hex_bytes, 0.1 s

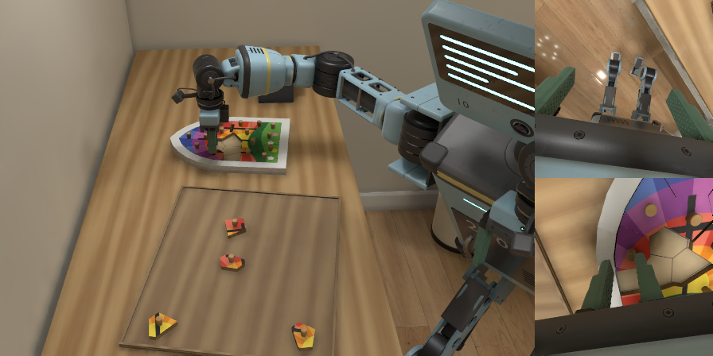R -147 856 1291, 0 100 0, 1 0 100, 27. L 353 626 592, 0 100 0, -66 0 75, 110. Base. Camera 915, 0 60 80, 100 1 0

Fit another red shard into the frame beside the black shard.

7AE7107F37FD8038DBC13800800800800800800000800800800
